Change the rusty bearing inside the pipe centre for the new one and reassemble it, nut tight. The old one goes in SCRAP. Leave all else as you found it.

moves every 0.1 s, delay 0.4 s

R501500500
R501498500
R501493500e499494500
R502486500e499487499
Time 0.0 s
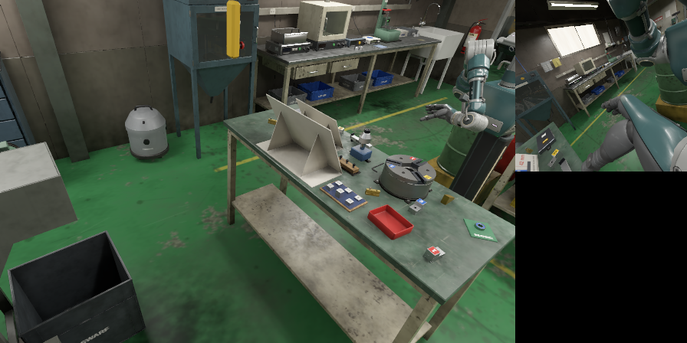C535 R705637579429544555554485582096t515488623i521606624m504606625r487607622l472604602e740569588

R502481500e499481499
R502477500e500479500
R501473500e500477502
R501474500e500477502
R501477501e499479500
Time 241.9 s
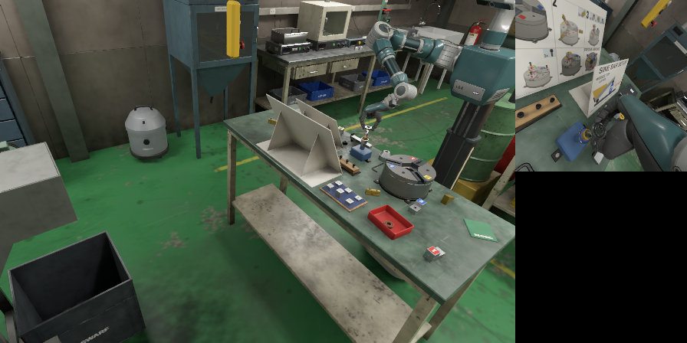C535 R641657577500600500420500560024t514526624i524563626m506565625r490543556l478542551e648568631

R501505500500513500500
R501504499500515500500
R501503499500518500500
R501502499500519500500
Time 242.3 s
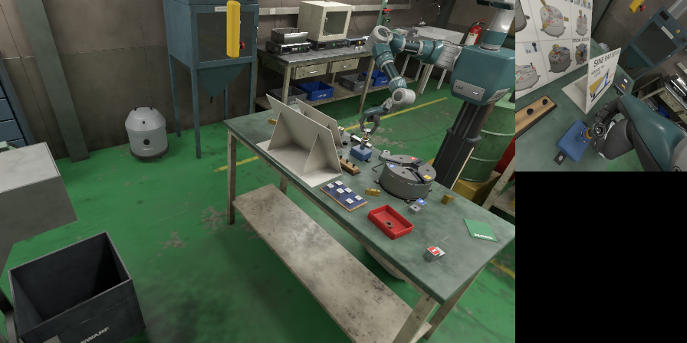C535 R641661577499600500433500574024t514526624i524563626m506565625r490543556l478542551e647572627

R502502499500519500500t503522494i498488496m500491496
R503502500501519500500t504525492i498486495m500489495
R503502501501518500500t505527491i498485495m500488495
R503503501500518500500t505528490i497484494e500503496
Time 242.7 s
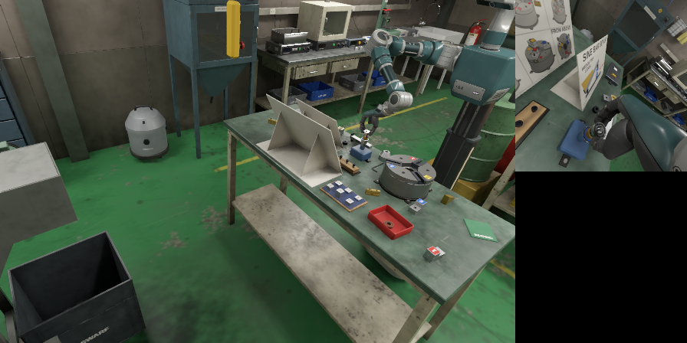C535 R641662576500600500453500588023t514526624i524563626m506565625r490543556l478542551e647576625

R502503501500519500500
R501503501500519500500
R501503500500519500500
R501503500500519500500
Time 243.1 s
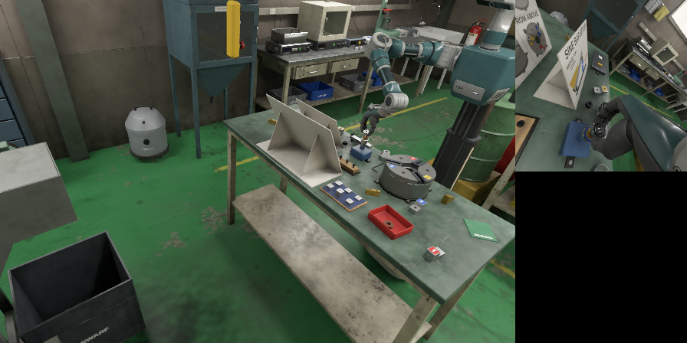C535 R641663577500600500479500598023t514526624i525563626m506565625r490543556l478542551e647578623

R501503499500519500500
R502503499501519500500
R502503500500518500500
R502503500500511500500
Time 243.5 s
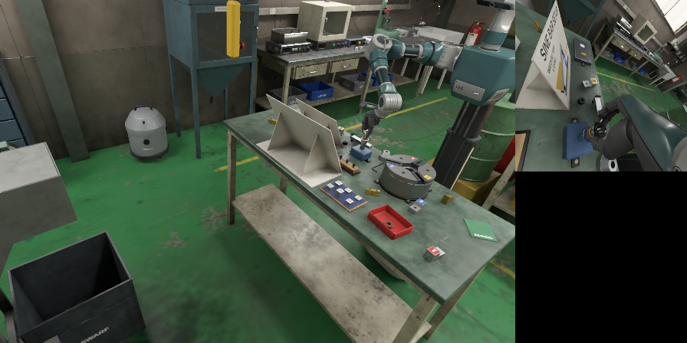C535 R641663577500600500510500600023t514526624i525563626m506565625r490543556l478542551e647580622

R502502500500504500500t506528491m499487495
hold
hold
R502504500500490500500t506531488i496482493m500486494
